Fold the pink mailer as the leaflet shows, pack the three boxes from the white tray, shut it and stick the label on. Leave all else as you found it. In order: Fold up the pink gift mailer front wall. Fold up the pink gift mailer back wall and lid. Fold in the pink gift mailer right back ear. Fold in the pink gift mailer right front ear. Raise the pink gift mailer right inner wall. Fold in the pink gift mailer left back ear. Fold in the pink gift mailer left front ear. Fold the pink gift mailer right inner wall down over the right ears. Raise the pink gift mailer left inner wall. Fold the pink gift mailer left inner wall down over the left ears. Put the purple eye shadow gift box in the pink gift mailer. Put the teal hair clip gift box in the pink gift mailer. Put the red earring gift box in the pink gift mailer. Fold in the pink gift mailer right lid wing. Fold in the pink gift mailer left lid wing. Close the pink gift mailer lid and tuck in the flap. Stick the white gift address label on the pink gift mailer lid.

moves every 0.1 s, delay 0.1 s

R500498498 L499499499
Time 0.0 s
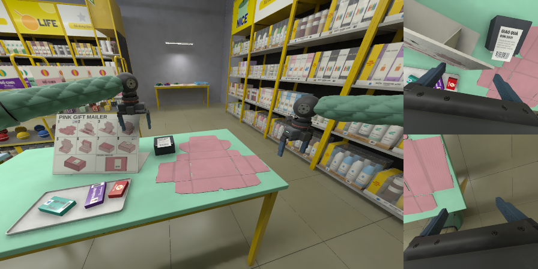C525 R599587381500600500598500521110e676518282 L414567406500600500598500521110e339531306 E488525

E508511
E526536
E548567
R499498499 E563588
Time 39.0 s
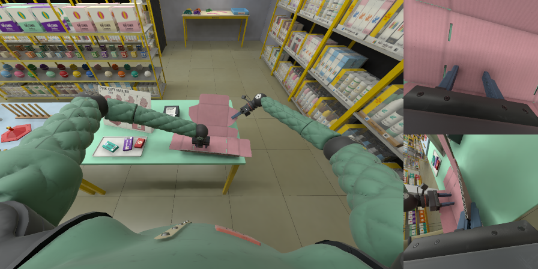C550 R550669427425564483534559573003e635610319 L495697384502598521599500488056e382586357 E506550

R500485474516480486500e512478503
R499483466522477483500e521475496
R498484461526480486500e527481485
R496488459527484491500e529490476
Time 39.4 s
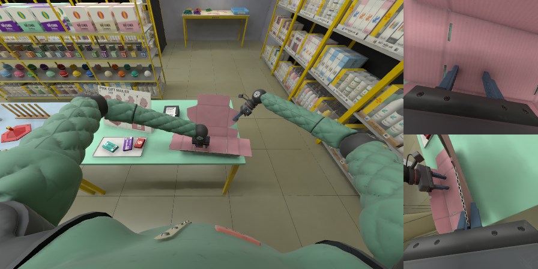C550 R550664414442581489520528594003e647601312 L495697384503598521599499488056e381586357 E506550

R495494461521489495500e524497475
R495499465513492496500e515500482
R494505469504495498500e507502490
R494510472498497498500 L500511499500500501500
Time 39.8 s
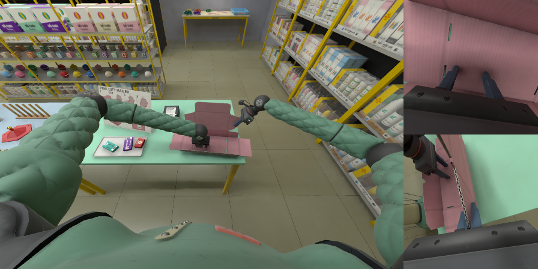C550 R549663400445583504511502599002e657600301 L495697385503598521599499487055e381586358 E506550

R493514475493498498500
R493517477491499498500
R493514485
R494506495493499498500
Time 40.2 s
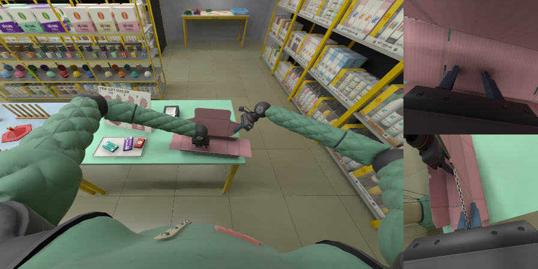C550 R548668394444583501511507599002e659602298 L494697385503598521599500487055e381586358 E506550

R497495516486500499500
R499487534478502500500
R499488540475503501500
R498496534478503501500e460502543
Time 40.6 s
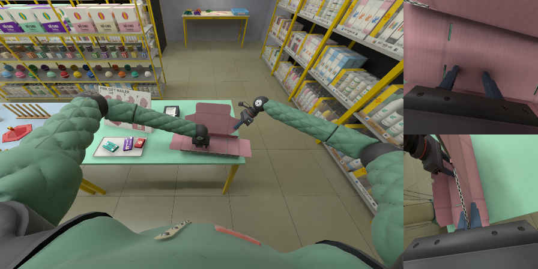C550 R549665405442580484513528595002e650602309 L495697385503598521599500487056e381587358 E506550

R499500529480503502500e460503539
R499502527481503503510e459505536
R499505527481505506506e457510532
R498508525482507508512
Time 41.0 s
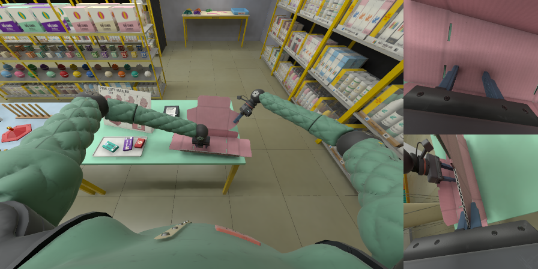C550 R550666417437569464515556581007e637603321 L495697384503598521599500488056e382587357 E506550

R500510525483508508500
R503509524483509508522
R518508520484512512500
R534509513489514514492
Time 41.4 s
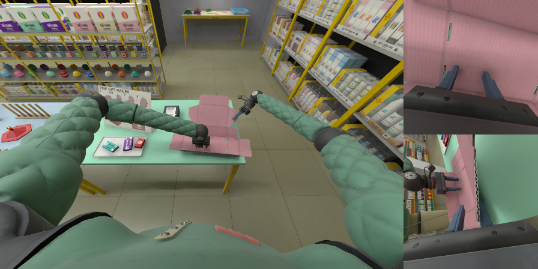C550 R553669425425552459516573566029e624609327 L495697384503598521599500488056e383586357 E506550

R543511497502508509500e508511489
R539512483516499501492
R527516480526495493500
R512522485531495490495
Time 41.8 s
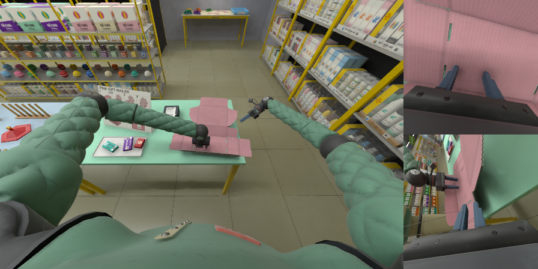C550 R568675422422555470515563577013e635611317 L495697384503598521599500488056e382586357 E506550

R503525490533495488500e525502476
R501526492533495488493e522502477
R500524493533495488500e520504475
R501522493532496489500e518506475
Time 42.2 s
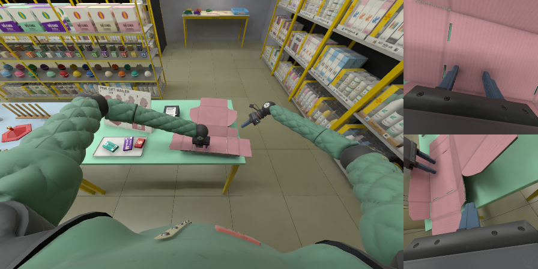C550 R569686419434575496515519597000e647612305 L495697385503598521599500488056e382587358 E506550

R500513495521497493500
R500504498508499497500
hold
hold
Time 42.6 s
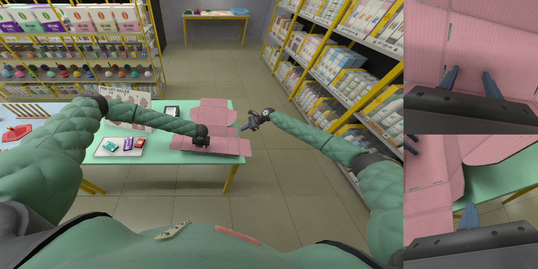C550 R569690418439579509513499599000e651612301 L495697385503598521599500488056e382587358 E506550

R490503503500500501500
R481507508
R471512511499499502500
R470510510499499502500
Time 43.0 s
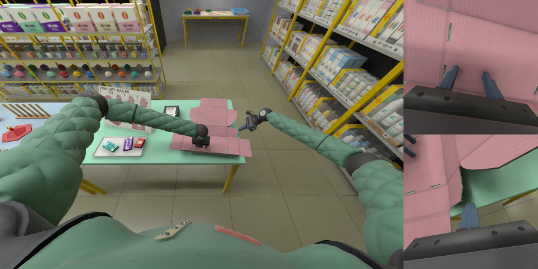C550 R563693421437578508512500599000e646616304 L495697385502598521599500488056e382587358 E506550

R478500495
R490485477501500500500e511496492
R494477467504501500500e523490482
R490479466507502498500
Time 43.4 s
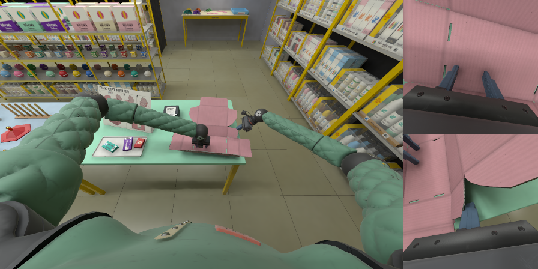C550 R557689414437577509513498599000e650614301 L495697384502598521599500488056e382586357 E506550

R486485469510504492500
R481491471513505486500
R477495476514506481500
R474497482512506478500
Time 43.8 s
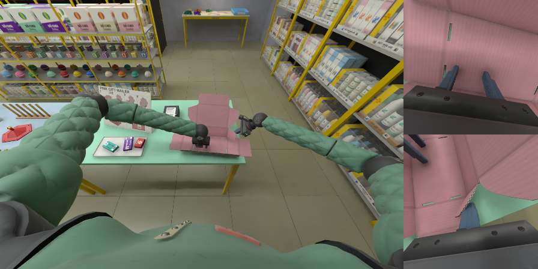C550 R550685404452583526517479596000e657609296 L495697385503598521599500487056e382587358 E506550

R473497491509506476500
R472498499506505475500
R469501506501504478500
R468505512496503481500
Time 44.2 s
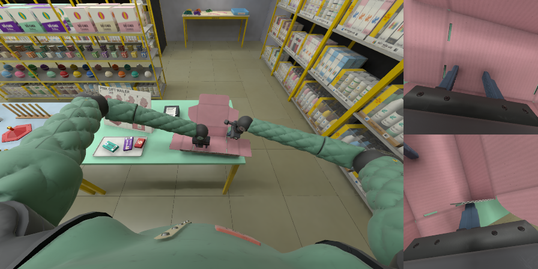C550 R538685403486592536514466593000e647610307 L495697385502598521599500488056e382587358 E506550

R472510517493503486500
R480512515492501490500
R501500501494500497500
R524486486498500503500
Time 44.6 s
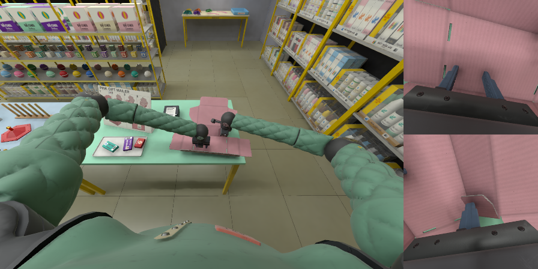C550 R533689407496596528512472595000e635611318 L496697384503598521599500488056e383586357 E506550

R543484482499500506500
R547491485498500505500
R538495476496502502500e527489478
R525493462493505499500
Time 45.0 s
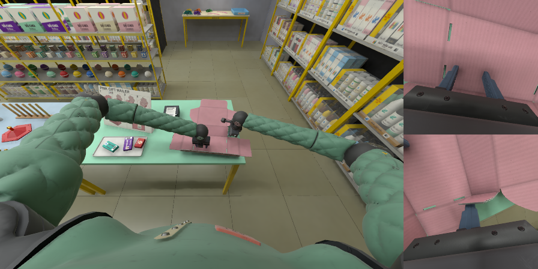C550 R548684400491596526515476596000e649607307 L495697385503598521599500487056e382587358 E506550

R516489452492506497500
R512489448491507497500
R511489447491507496500
R511490447490507496500
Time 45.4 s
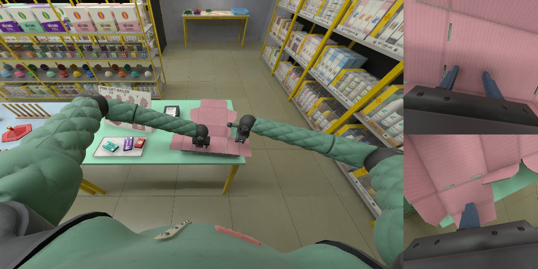C550 R555680377498599514524487596000e658604299 L495697385503598521599500488056e382587358 E506550

R507493446490506497500e511496487
R502498447491506498500e509498488
R495505449492505499500
R490514456493504500500
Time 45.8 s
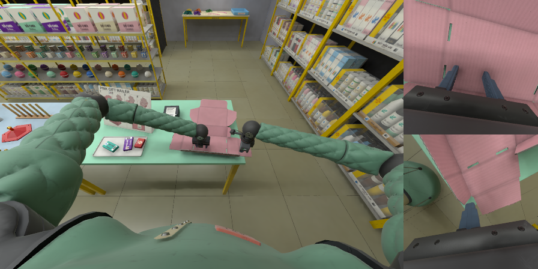C550 R556680359500600504531497595000e662603293 L495697385503598521599500488056e382587358 E506550

R486527474496504501500
R485534495498504501500
R490523515500504503500
R496504530501503506500
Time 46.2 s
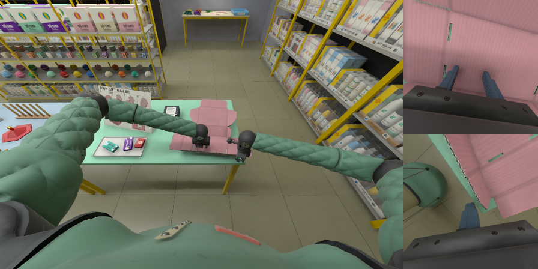C550 R551691355498600500536501593000e659610293 L495697385503598521599500488056e382587358 E506550

R498491537501504510500
R493490537501504513500e497498507
R486491535501504515500
R479491533501504514500
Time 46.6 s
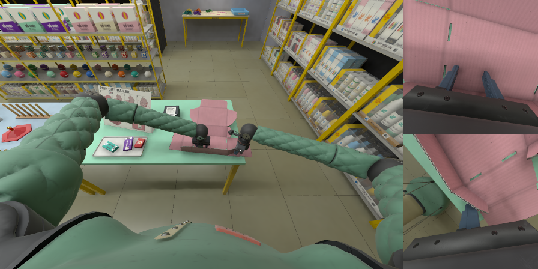C550 R549688370481598501540506591000e658609295 L495697385502598521599500488056e382587358 E506550

R472494524499504507500
R467496516498503499500
R463500504497501494500
R465503494498500492500
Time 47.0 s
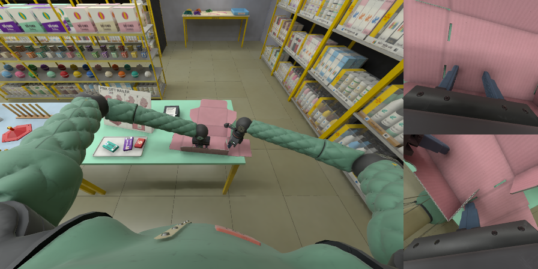C550 R537687377479598499544510589000e649613303 L495697385502598521599500488056e382587358 E506550

R468507486499500493500
R477508485499500495500
R502501498
R527492512501500499500
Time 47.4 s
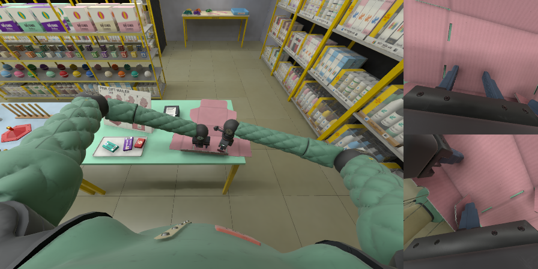C550 R531689374486599498544508589000e642616308 L496697385503598521599500488056e383587358 E506550

R546492514502502498500e522482490
R550497506502505496512
R545500503501514495500
R536499505499522494523
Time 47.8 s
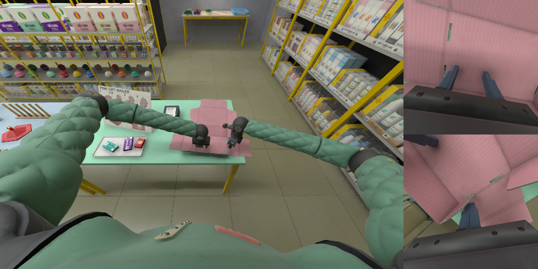C550 R547687377490600501553504585012e651610302 L495697385503598521599500487056e382587358 E506550

R529499507498526495500
R526499508498528495513
R525501506498529496500
R522502504499527498514
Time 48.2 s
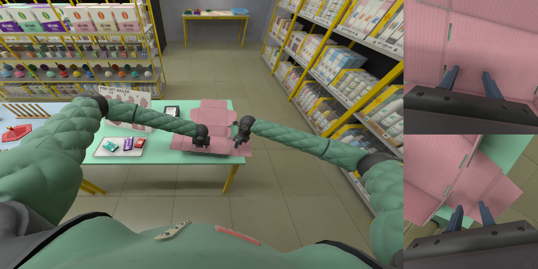C550 R558688380497600500581502558036e654611299 L495697385503598521599500488056e382587358 E506550

R522504503499527499500e504503492
R521507501499528500515e504504491
R520508500499528502500e504506489
R518509499499526502500e504507488
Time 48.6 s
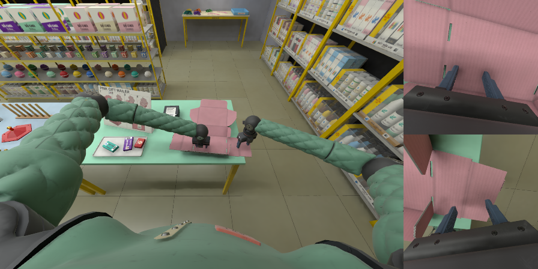C550 R568691381496600500598504518065e657612294 L495697385503598521599500488056e382587358 E506550

R512505499500517501500
hold
R499499499500501500500
hold
